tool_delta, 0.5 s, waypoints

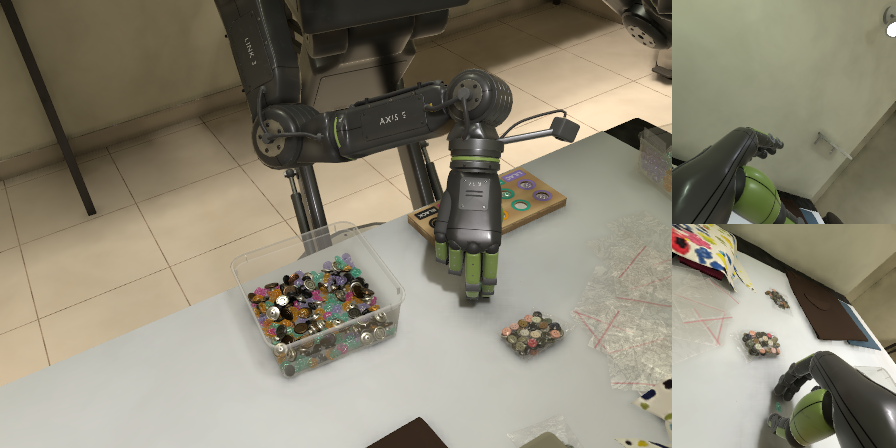R 132 583 600, 0 100 -1, -21 -1 -98, 22, tips 15 29 125, 23 65 126, 6 65 126, -10 39 65, -21 40 58. L 294 212 619, -79 11 -60, -57 22 79, 96, tips 15 12 123, 21 -106 124, 4 -106 125, -13 -107 122, -28 -104 102. Camera 602, -5 62 78, 100 9 0

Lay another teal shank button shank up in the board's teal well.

R500500495500500500501t500500500i500500500m500500500r500501501l500499501 L500500500500500500500
